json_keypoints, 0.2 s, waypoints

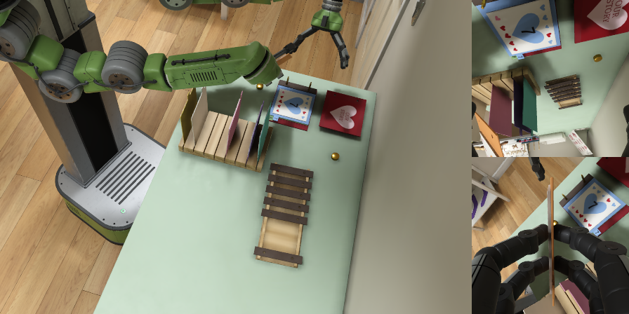R 519 238 295, -19 66 -73, 86 -25 -45, 0, tips 19 -6 146, 18 8 146, -18 8 146, -18 -7 146. L 582 448 195, 20 -52 -83, 98 15 14, 126, tips 18 86 139, 18 -86 139, -18 -86 139, -18 86 139. Base. Camera 904 -540 1219, -26 45 -85, 81 58 6
{"right": {"points": [541.2, 159.5, 382.8, 510.2, 240.9, 299.6, 527.4, 235.9, 290.7], "thumb": [18.9, -6.2, 145.9], "index": [18.4, 8.2, 146.1], "middle": [-18.4, 7.9, 145.9], "ring": [-18.4, -6.5, 146.0]}, "left": {"points": [558.7, 509.6, 295.5, 653.9, 458.4, 205.8, 510.8, 437.2, 185.0], "thumb": [18.3, 86.0, 139.0], "index": [18.4, -85.9, 139.0], "middle": [-18.4, -85.8, 139.4], "ring": [-18.4, 86.5, 139.4]}, "base": [0.0, 0.0, 0.000]}

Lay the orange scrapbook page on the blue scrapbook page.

{"right": {"points": [566.6, 177.8, 352.7, 544.2, 269.7, 278.2, 557.1, 260.7, 265.8], "thumb": [18.8, 17.7, 131.1], "index": [18.4, -27.1, 122.8], "middle": [-18.4, -25.1, 123.4], "ring": [-18.4, 26.5, 124.0]}, "left": {"points": [557.8, 509.8, 295.6, 652.9, 458.4, 205.9, 509.8, 437.3, 185.3], "index": [18.4, -85.7, 138.8], "middle": [-18.4, -85.7, 139.5], "ring": [-18.4, 86.4, 139.4]}, "base": [-0.1, 0.0, 0.000]}
